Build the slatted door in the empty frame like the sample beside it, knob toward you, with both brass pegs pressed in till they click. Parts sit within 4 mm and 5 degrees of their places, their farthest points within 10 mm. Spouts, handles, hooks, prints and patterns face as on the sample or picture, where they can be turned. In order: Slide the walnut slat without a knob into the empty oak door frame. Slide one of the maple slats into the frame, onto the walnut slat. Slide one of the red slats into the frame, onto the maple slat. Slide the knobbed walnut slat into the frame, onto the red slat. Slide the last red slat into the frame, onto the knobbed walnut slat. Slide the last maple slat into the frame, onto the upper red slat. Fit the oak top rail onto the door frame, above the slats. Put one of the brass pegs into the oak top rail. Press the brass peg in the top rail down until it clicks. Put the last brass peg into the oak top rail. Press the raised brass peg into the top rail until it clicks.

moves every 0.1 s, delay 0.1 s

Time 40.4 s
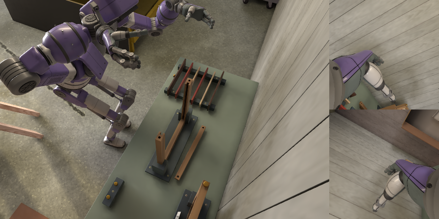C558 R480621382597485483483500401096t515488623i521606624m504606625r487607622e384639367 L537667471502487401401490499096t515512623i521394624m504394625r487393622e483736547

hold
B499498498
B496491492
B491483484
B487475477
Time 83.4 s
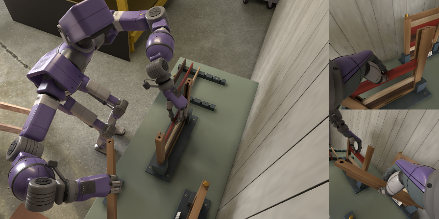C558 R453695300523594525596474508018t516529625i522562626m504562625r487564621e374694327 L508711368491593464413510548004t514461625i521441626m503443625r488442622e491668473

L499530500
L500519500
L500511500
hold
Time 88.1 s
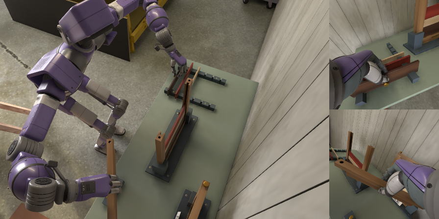C558 R453695300523594525596474508018t516529625i522562626m504562625r487564621e374694327 L515751465491595470409505542006t515463625i521442626m504443626r487442622e466689557

Lt500493497i500506499m499504497
Lt500490496i500507498m500504497
Lt501487495i499508498m500504498
Lt501485495m501504499
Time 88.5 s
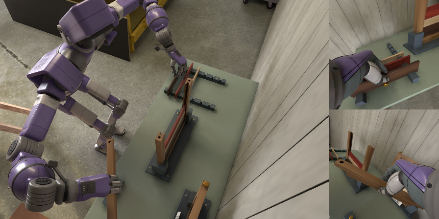C558 R453695300523594525596474508018t516529625i522562626m504562625r487564621e374694327 L515751465491595470409505542004t515464625i522445626m503444625r487442622e466689557

Lt501482494i499509496
hold
hold
L500493501
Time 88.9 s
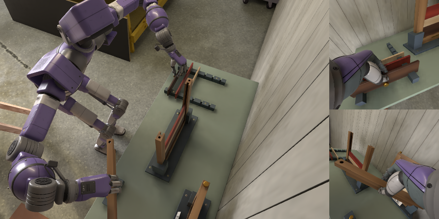C558 R453695300523594525596474508018t516529625i522562626m504562625r487564621e374694327 L515751465491595470409505542003t515462624i521444626m504444625r487442622e466689557

L500484500
L500472500
L499464499e497489503
L498455496e499486501
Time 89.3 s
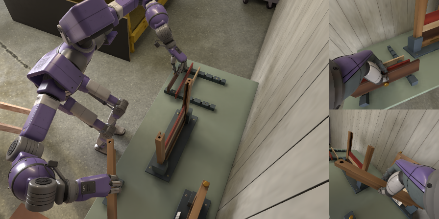C558 R453695300523594525596474508018t516529625i522562626m504562625r487564621e374694327 L515743465491595470409505542003t515462624i521444626m504444626r487442622e465688557

L496448491e502485496
L492447482e509482491
L490450475e514479487
L490453469e519476480
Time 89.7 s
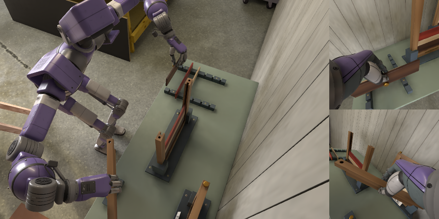C558 R453695300523594525596474508018t516529625i522562626m504562625r487564621e374694327 L512723460491595470409505542003t515462624i521444626m504444626r487442622e466681556

L490455465e522476475
L491458461500500499500e524477470
L492462459
L493464457499501499500e523480462
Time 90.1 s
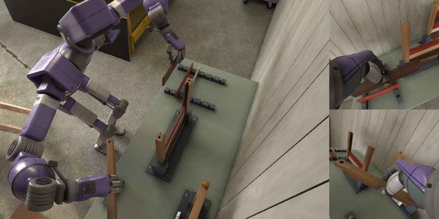C558 R453695300523594525596474508018t516529625i522562626m504562625r487564621e374694327 L508705445492595470409506542003t515462624i521444626m504444626r487442622e475672546

L493464457e522484460
L493464457499500499500e518480458
L493463456499500498500e515479454
L492463455e513482453
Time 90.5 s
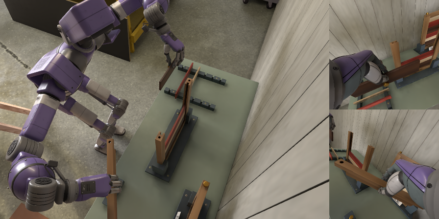C558 R453695300523594525596474508018t516529625i522562626m504562625r487564621e374694327 L506690427493595469410507542003t515462624i521444626m504444626r487442622e484664530

L492465457499500499500e508482454
L493464457e505482453
L493464457499500498500e503486452
L493464456e499485451
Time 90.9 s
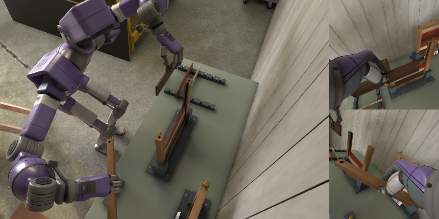C558 R453695300523594525596474508018t516529625i522562626m504562625r487564621e374694327 L503675409494595468410509542003t515462624i521444626m504444626r487442622e487656510

L494465455e496487449
L498471453499500499500e494491447
L504479449
L510489448499500499500
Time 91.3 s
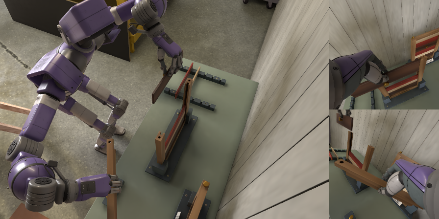C558 R453695300523594525596474508018t516529625i522562626m504562625r487564621e374694327 L501663390495595468410510543003t515462624i521444626m504444626r487442622e486650489

L514496450
L514504455
L513509463e486501465
L509512477e490497483
